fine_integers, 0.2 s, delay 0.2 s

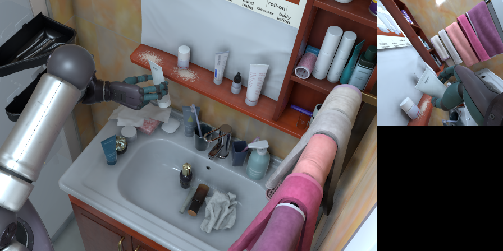R 616 259 480, 98 5 -22, 10 -97 23, 45, tips 15 17 124, 24 77 125, 6 76 125, -10 41 57, -22 41 51. Camera 113 -543 1542, 37 47 -80, 82 -57 4
61563,25870,48021,23364,3385,18840,4521,1521,1661,12441,2386,7720,12511,636,7642,12509,-1010,4110,5675,-2164,4120,5140

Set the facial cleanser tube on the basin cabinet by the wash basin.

53161,26009,39437,23262,3584,18810,3073,1672,2881,12294,2311,7162,12434,626,7126,12347,-1007,4241,5596,-2102,4066,5191
